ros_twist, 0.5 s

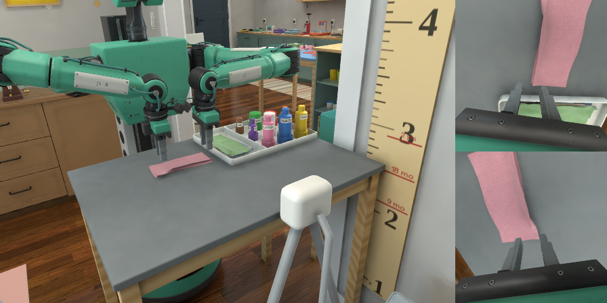R 457 -117 77, -8 2 -100, 99 -13 -8, 31. L 477 32 78, -7 1 -100, -99 11 7, 31. Base. Camera 1348 -435 489, -77 48 -41, 55 83 -5

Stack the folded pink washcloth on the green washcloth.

right_twist: {linear: {x: 0.009, y: -0.008, z: -0.056}, angular: {x: -0.01, y: -0.01, z: 0.08}}
right_gripper: {position: 0.031}
left_twist: {linear: {x: -0.002, y: -0.006, z: -0.056}, angular: {x: 0.00, y: -0.02, z: 0.07}}
left_gripper: {position: 0.033}
cmd_vel: {linear: {x: 0.000, y: 0.000}, angular: {z: 0.000}}
